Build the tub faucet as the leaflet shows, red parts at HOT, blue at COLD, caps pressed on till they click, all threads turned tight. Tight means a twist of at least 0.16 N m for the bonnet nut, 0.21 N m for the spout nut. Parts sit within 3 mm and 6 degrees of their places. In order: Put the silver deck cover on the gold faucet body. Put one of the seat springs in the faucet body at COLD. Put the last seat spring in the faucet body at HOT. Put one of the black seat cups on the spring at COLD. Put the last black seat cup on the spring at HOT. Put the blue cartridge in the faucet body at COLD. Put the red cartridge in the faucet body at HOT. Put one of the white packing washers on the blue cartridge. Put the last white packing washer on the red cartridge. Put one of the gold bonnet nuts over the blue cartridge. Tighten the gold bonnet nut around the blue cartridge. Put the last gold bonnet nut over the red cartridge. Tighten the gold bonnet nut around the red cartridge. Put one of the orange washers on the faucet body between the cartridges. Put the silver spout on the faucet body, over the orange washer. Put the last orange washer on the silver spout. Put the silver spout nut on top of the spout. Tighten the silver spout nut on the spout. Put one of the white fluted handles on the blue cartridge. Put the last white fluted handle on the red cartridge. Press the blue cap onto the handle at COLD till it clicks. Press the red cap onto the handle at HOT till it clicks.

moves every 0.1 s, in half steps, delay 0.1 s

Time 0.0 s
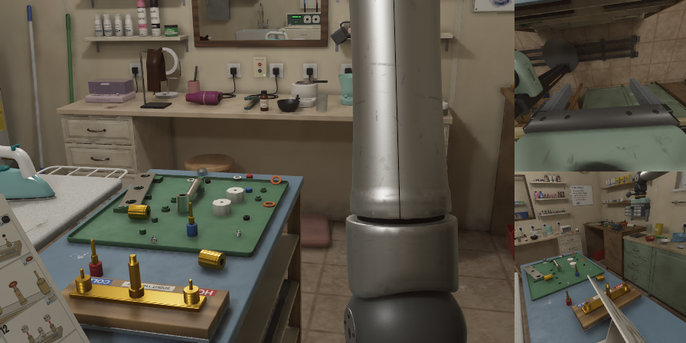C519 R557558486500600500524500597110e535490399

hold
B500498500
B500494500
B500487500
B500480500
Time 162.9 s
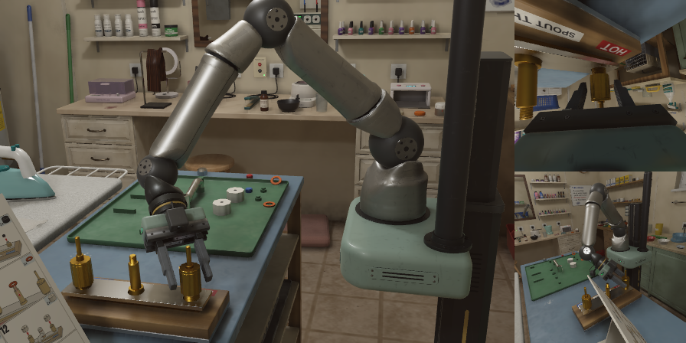C519 R471615451532560427592500540050e507514523

R498502502532500514500
R498502502534500514500
R498502500534500514500
R500502500534500514500
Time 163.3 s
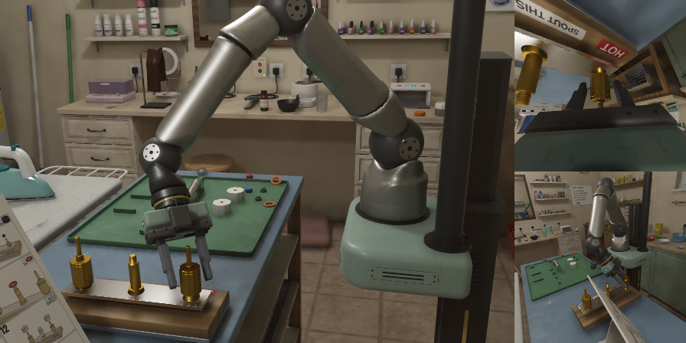C519 R471615452525579444592500540050e514509516

R500500502534500514500
R498500502532500514500
R498502502532500514500
R500502502534500514500
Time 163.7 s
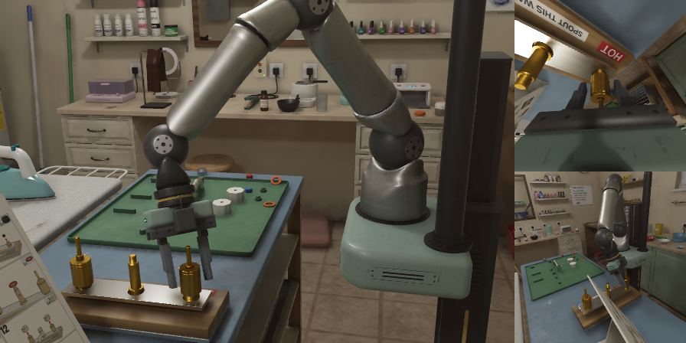C519 R470616452516592465592500540050e523505508

R500500500534500514500
R498500500532500514500
R498500502528500513500
R500500502521500510500
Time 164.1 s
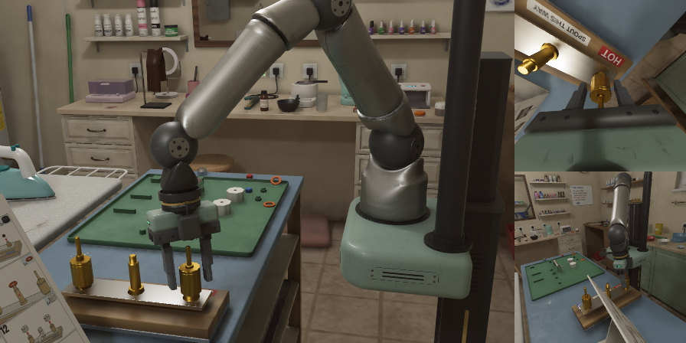C519 R470616452505599488592500540050e530505498

R500502502515500506500
R498502500511500505500
R500500500508500503500
R500500500504476502495
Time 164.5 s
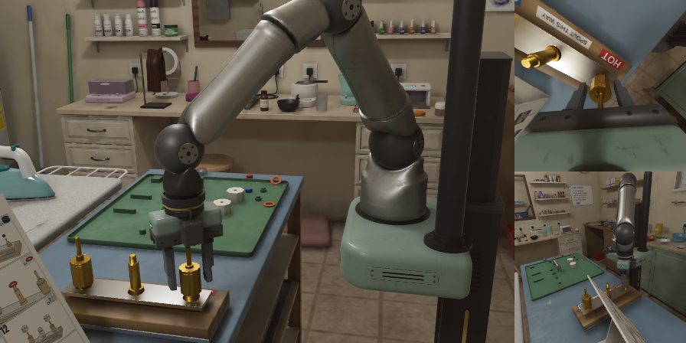C519 R470616452500600499592500540050e533506493

R500500500502434500500
R500500502500404500500
R500500500500396500500
R500500500500396500500
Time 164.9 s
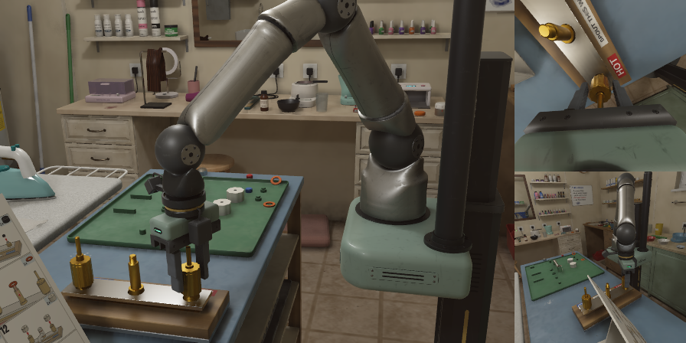C519 R470616453500600500551500586045e530506496

R500500500500394500500
R500500500500394500500
R500500500500396500500
R500500500500396500500
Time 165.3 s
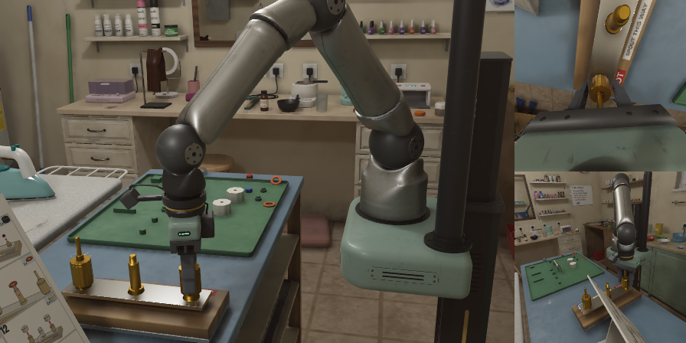C519 R470616452500600500483500598045e527505500

R500500500500396498500
R500500500500394498500
R500502500500394500500
R502500500500396500500
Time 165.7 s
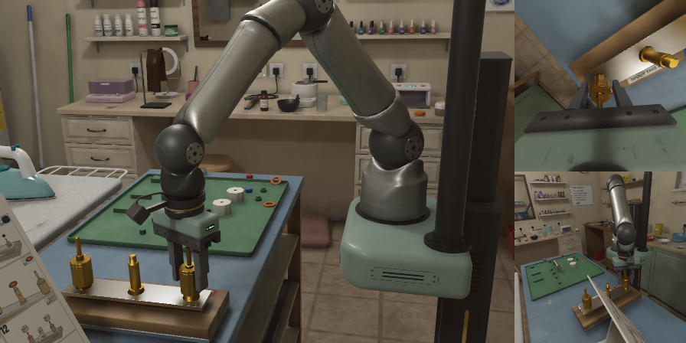C519 R470616453500600500417500556045e523506506

R500500500500396500500
R500500500500396500500
R500500500500396500500
R500500500500396500500
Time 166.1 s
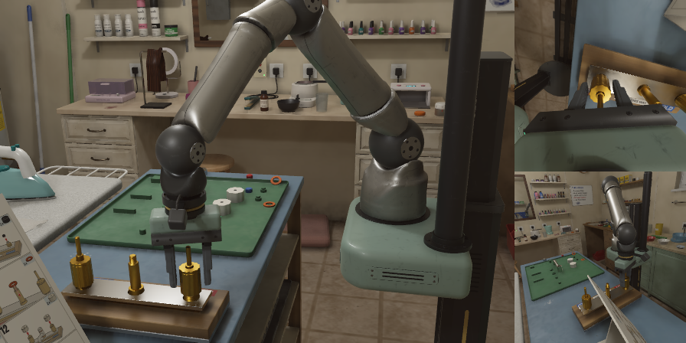C519 R470616452500600500402500480045e518507511

R500500500500394500500
R500500500500394500500e482508520
R500500500500396500500
R500500500500396500500
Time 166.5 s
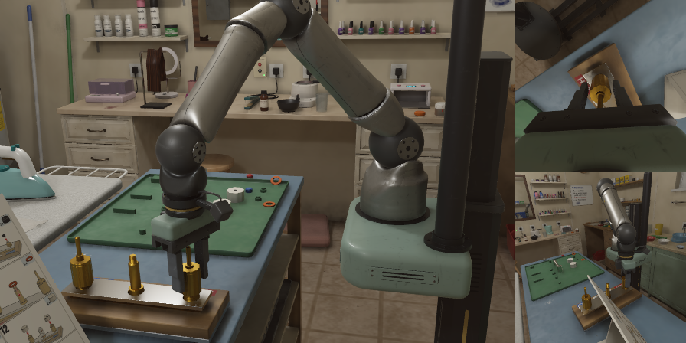C519 R470616453500600500447500415045e514509516

R500500500500396500500
R500502500500394498500
R500500500500396500500
R500500500500420500500
